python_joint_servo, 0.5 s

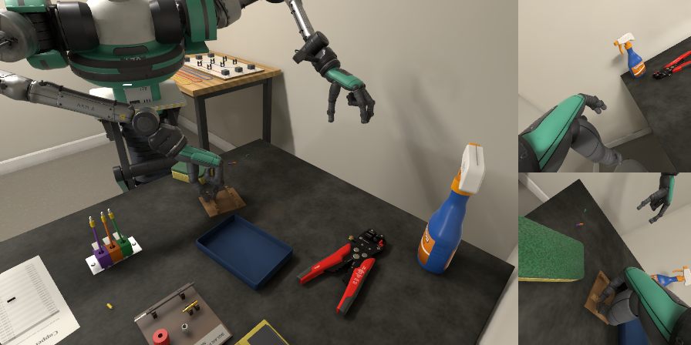R joints 98 23 -112 98 74 -28 -13, 489 82 19, 34 0 -94, -1 100 0, 0, tips 15 36 124, 17 51 124, 6 45 63, -10 43 56, -22 42 51. L joints 38 115 -53 121 40 -25 84, 465 485 133, 29 -2 -96, -89 -38 -26, 84, tips 15 3 125, 24 -97 125, 6 -96 126, -10 -40 66, -22 -40 59. Torso joints 224. Base. Camera 1059 -67 457, -76 36 -54, 43 90 0
right.servo_j([1.717, 0.399, -1.951, 1.702, 1.289, -0.490, -0.219])
right.gripper.move(0.000)
right.move_thumb(0.015, 0.036, 0.124)
right.move_index(0.017, 0.051, 0.124)
right.move_middle(0.006, 0.045, 0.063)
right.move_ring(-0.010, 0.043, 0.056)
right.move_little(-0.022, 0.042, 0.051)
left.servo_j([0.670, 2.001, -0.917, 2.111, 0.694, -0.433, 1.462])
left.gripper.move(0.084)
left.move_thumb(0.015, 0.003, 0.125)
left.move_index(0.024, -0.097, 0.125)
left.move_middle(0.006, -0.096, 0.126)
left.move_ring(-0.010, -0.040, 0.066)
left.move_little(-0.022, -0.040, 0.059)
torso.move(0.224)
base.move(0.000, 0.000, 0.000)

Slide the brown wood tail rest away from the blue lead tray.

right.servo_j([1.683, 0.177, -1.917, 1.496, 1.341, -0.506, -0.231])
right.gripper.move(0.001)
right.move_thumb(0.019, 0.054, 0.116)
right.move_index(0.020, 0.036, 0.117)
right.move_ring(-0.010, 0.042, 0.056)
left.servo_j([0.669, 2.003, -0.914, 2.110, 0.699, -0.430, 1.459])
left.gripper.move(0.085)
left.move_middle(0.006, -0.097, 0.126)
left.move_little(-0.022, -0.040, 0.060)
